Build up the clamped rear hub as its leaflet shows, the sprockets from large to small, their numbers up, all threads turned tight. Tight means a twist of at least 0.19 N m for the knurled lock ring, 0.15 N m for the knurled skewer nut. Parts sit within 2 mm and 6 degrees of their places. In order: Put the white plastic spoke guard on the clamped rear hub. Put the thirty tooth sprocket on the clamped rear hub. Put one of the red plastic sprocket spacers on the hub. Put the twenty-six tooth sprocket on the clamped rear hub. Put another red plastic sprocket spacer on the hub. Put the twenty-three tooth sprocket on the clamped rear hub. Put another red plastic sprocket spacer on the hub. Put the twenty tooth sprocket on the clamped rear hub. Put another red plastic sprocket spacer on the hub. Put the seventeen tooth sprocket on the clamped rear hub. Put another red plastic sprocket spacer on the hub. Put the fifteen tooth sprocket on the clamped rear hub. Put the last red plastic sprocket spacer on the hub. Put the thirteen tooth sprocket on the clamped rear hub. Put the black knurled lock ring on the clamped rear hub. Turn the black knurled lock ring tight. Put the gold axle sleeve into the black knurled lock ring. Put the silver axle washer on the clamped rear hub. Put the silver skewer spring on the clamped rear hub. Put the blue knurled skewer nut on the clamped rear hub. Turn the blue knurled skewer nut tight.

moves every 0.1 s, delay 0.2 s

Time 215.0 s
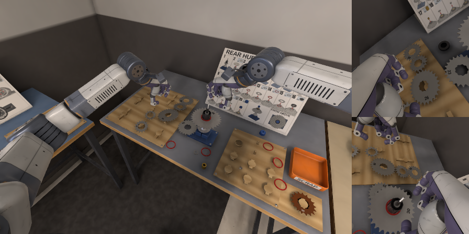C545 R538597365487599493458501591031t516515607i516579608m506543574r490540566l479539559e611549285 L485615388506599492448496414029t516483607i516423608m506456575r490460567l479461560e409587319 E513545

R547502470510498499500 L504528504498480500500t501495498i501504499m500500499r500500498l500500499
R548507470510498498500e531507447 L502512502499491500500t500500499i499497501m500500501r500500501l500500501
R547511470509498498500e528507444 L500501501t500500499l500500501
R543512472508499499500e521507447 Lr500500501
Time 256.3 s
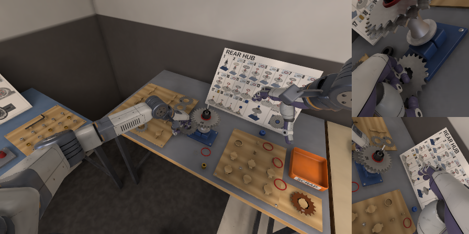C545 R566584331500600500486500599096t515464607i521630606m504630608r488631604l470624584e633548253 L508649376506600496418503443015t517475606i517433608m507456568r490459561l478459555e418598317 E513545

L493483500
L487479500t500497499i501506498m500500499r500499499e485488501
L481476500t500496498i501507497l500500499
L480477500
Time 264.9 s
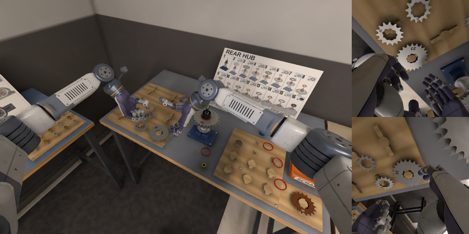C545 R487615367403521508521598498096t515464607i521630606m504630608r488631604l470624584e581579299 L472615371590521462519402492025t516480608i516425609m506456575r490460566l479461560e395581313 E513545

Lt497539487i505472493m499425509r497419524l489422524
Li503486494r500434498l489424496
Lt500507493r503468489l494453478
Lt500502498r502487493l501486488
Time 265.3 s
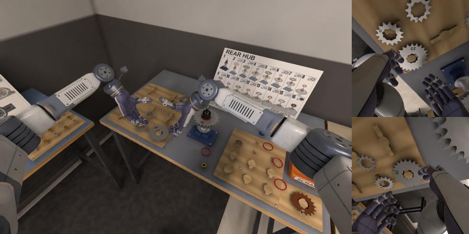C545 R487615367403521508521598498096t515464607i521630606m504630608r488631604l470624584e581579299 L472615371590521462519402492096t516529614i519376609m503386615r485403616l473423606e395581313 E513545

R500502500 L500501500l502495494
R501511501 L501511501r500498499
R502521503 L501521502
R501524503499500500500 L502524502
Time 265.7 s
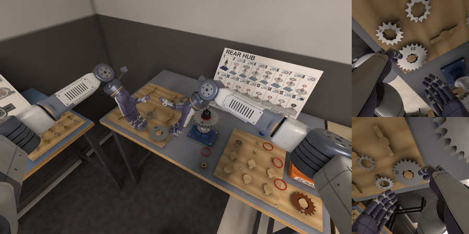C545 R487615367402521508521598498096t515464607i521630606m504630608r488631604l470624584e581579299 L472615371590521462519402492096t515536607i521371607m504370608r488369605l469377585e395581313 E513545

R499520502 L502519501
R499513500 L501513500
R499508499 L501508499
R498503500 L502504499
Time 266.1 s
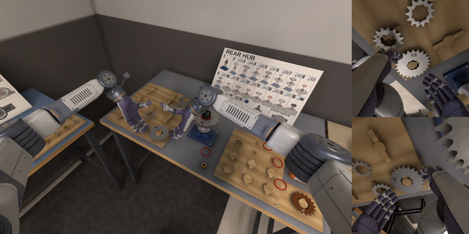C545 R488622368402521508521598498096t515464607i521630606m504630608r488631604l470624584e578583298 L473622372590520462519402492096t515536607i521371607m504370608r488369605l469375584e397584313 E513545

R496501501 L504502499
R494500502 L505500499
R494500502 L506500499
R495500501 L506500498
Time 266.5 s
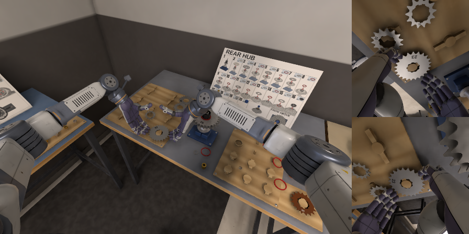C545 R487625368402521508521598498096t515464607i521630606m504630608r488631604l470624584e577584298 L474625372590520462519402492096t515536607i521371607m504370608r488369605l469375584e398585313 E513545

R495500501i500499501 L506500498499500500500i501500501m501501501
R495499501 L505499499
R496497500i500498502m501497502 L504497499
R496493500 L503494499i501502501m501503502
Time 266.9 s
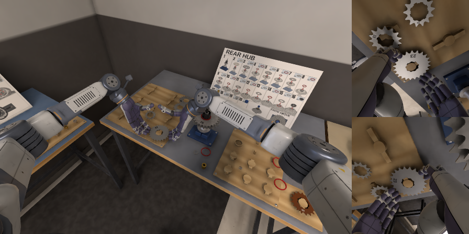C545 R486625369403522508522598498096t515464607i521631606m503632607r488631604l470624584e576584299 L475625372590522462520402491096t515536607i521369606m503368607r488369605l469375584e398585313 E513545

R497489500i500497502 L503490499i501502502m501504503
R497484500m502495503 L503484499i500503502m501505503
R497481499i500497502 L503481499m501506503
R497480499m502494503e504490502 L503480499i500504502
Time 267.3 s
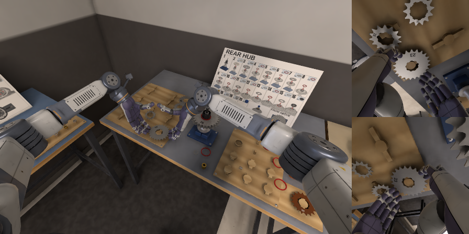C545 R485623369403523508522597497096t515464607i521631606m503633607r488631604l470624584e576583299 L476623371590522462521403492096t515536607i521369606m504367606r488369605l469375584e398584313 E513545

R497481500i500496503 L503481499m502507504
R497487500501500502500 L504486499
Rm502494504 Li500503502m502507504
Li500503502
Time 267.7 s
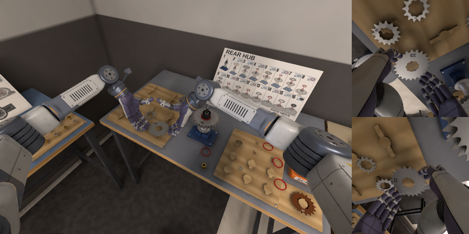C545 R485616369403523508523597497096t515464607i521631606m503632607r488631604l470624584e577579300 L475616371590523462521403492096t515536607i521370606m504368607r488369605l469375584e397582314 E513545

Rm502493504
Lm501507504
R501491500i500496503 L508492499i499503502
R509478500m502493504 L517478499
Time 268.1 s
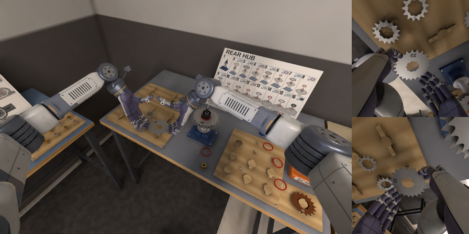C545 R485615369403523508523597497096t515464607i521630607m504632607r488631604l470624584e578578300 L475615371590523462522403492096t515536607i522370607m504368607r488369605l469375584e397581314 E513545

R516466499502500503500 L524467498501500497500m502507504
R519462498 L527463497m502508504e507490509
R519462498502499502500 L527463497501501497500i499503502e508488510
R518462499i499497502m502493504 L527462498501501497500
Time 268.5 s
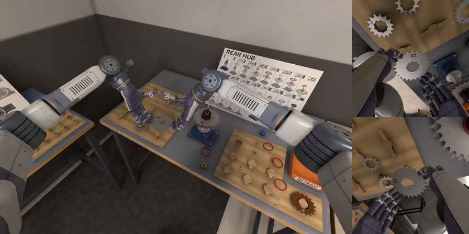C545 R490608369403523509523597498096t515464607i522630607m504631608r488631604l470624584e582575299 L480608371590523463521403491096t515536607i521370607m504369607r487369605l469375584e398580316 E513545

R517463499 L527463498m502507504
R518461500502499503500i499497501m502493503 L527462498501500497500i499502502
R520463499e516484495 L529463497
R522464498502499503500i499498501 L530464497
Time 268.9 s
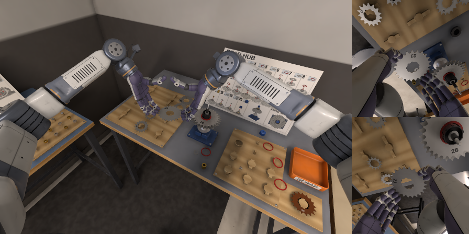C545 R500592368403524508524597499096t515464607i521629608m504631608r488631604l470624584e589568298 L490592371590524463521403489096t515536607i521371607m503370608r487369605l469375584e402574320 E513545

R525468498502500502500 L534468497501500496500m503508505
R528473499502499502500m502494503 L537473498
R532480499502499503500 L541480498
R536487499502499503500 L544486498501500497500
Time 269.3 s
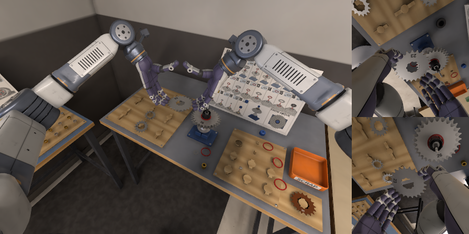C545 R511579368403524509525597501096t515464607i521629607m504630608r488631604l470624584e595561296 L500579370590524464521403488096t515536607i521371608m504369608r487369605l469375584e408570325 E513545

R538493499i499498501 L547493497
R538496499502499503500 L548496497
R532503499m502494504 L541503497i500501500m502508504
R522511499e513507489 L531511498501500496500
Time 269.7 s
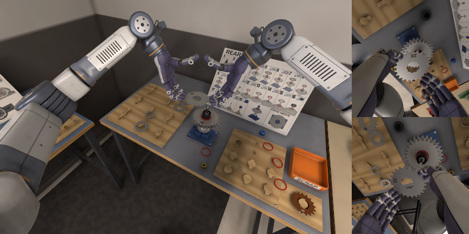C545 R526575367403524509525597503096t515464607i521629607m504630608r488631604l470624584e603560292 L516575370590524464521403486096t515536607i521371608m504369608r487369605l469375584e419567329 E513545

R510519499i499498502 L519519498
R501523500501500502500i499498502 L509523498
R495525500 L505525498e498513497
R495526500 L504525498
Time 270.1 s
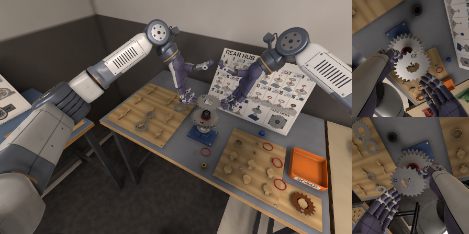C545 R535579367403524509524597504096t515464607i521630606m504631608r488631604l470624584e608562287 L525579370590524465520403485096t515536607i521371607m504369608r487369605l469375584e426569331 E513545

R496520500m503492504 L504520498i500500501
R496511499 Li501500500
Ri499497502m503491504 L504502498
Lm501509504
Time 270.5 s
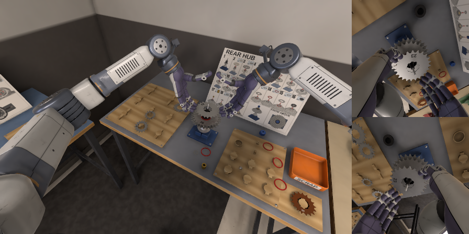C545 R536589367403525509525597504096t515464607i521630607m504631608r488631604l470624584e608566286 L525589369591524465520403485096t515536607i521371608m504369608r487369605l469375584e425573330 E513545

R495499500501499503500 Li500499500
hold
Rm502492505
hold
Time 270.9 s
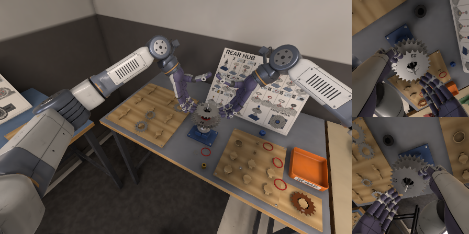C545 R536589367403524509525597504096t515464607i521630607m504631608r488631604l470624584e609567286 L525589369591524465520403485096t515536607i522370607m504369608r487369605l469375584e425574330 E513545

R495499500501500502500 L504499498i499500499
R491500499501499498500 L500502497500500492500
R487501499502499493500m502492504 L495507496501500487500
R482501499502498490500 L491510497501499484500
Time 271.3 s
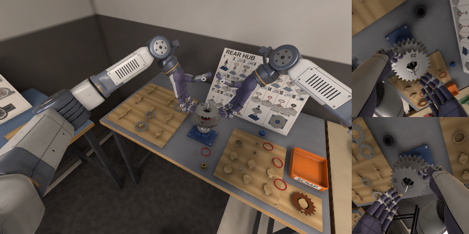C545 R536590367404525509526597504096t515464607i521629607m504631608r488631604l470624584e608567286 L525589369591524465519403485096t515536607i521370607m504369608r487369605l469375584e425574330 E513545

R482503498502498490500 L492509497501499485500
R487503499502499494500 L496506497501500489500m502509505
R493504499i499499501 L502504497
R498503499 L506500498m502509505
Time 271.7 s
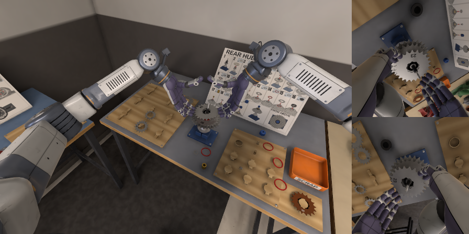C545 R532591366408539508539592506096t515464607i521629607m504630608r488631604l470624584e606563289 L522593369594511467505401484096t515536607i521370607m504369608r487369605l469375584e419581325 E513545

R499502499500499503500 L507499498i501500500
R498501499i499499500 L507499498
R497500499 L507499498
R499501498501499506500 L508497497500500501500
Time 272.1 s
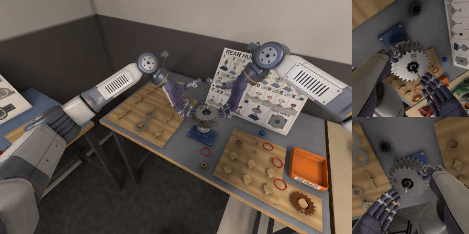C545 R532592366409541508542591507096t515464607i521629608m504630608r488631604l470624584e605563289 L521594369594508466502401483096t515536607i521370607m504370608r487369605l469375584e417583324 E513545

R502502498502499510500i499500500 L511495497501500504500
R504503498503500512500 L513495496502501506500
R504503498503500513500m502493503 L512496496502501507500
R503504498503500512500 L511497496501501506500
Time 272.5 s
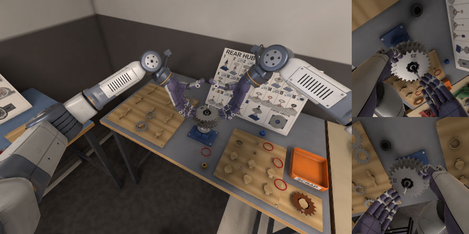C545 R533593366408537508538592508096t515464607i521629607m504630608r488631604l470624584e607564287 L523594368594513467507402482096t515536607i521370607m504370608r487369605l469375584e419581325 E513545

R502504499502499510500 L510499497501500505500
R499503499501499507500 L507500498m502510506
R496503500 L505502498
R495505500 L504504498
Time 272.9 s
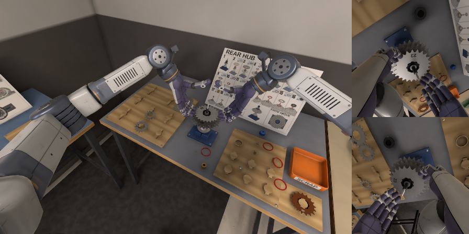C545 R536594365404525509526596511096t515464607i521629607m504630608r488631604l470624584e610570283 L525594368591526468520404479096t515536607i522370607m504369608r487369605l469375584e422577328 E513545

R495506500i500500501 L504506498
R495507499e500503499 L504506498
R495506499m502492504 L505506498
R496504500
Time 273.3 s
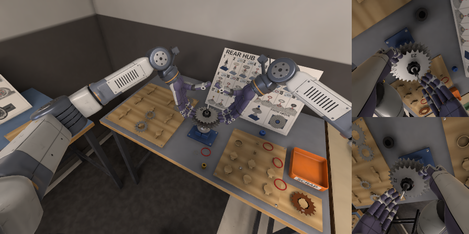C545 R536596365403524509525596511096t515464607i521630607m504631607r488631604l470624584e611571283 L525596368591526468520404479096t515536607i522370607m504370608r487369605l469375584e422577328 E513545

R496501500 L505501498
Rm501491504
Ri500498500m501491505
Lm502509504
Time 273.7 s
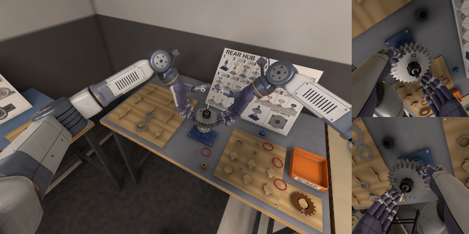C545 R536598365403524509525596511096t515464607i521630607m504631607r488631604l470624584e611571283 L525598368591526468520404479096t515536607i522370607m504370609r487369605l469375584e422578328 E513545

R497499499m501491505 L503499499
R499499499m501491505 L500499499
R502499498 L497498500m501508504
R504499498 L496498500
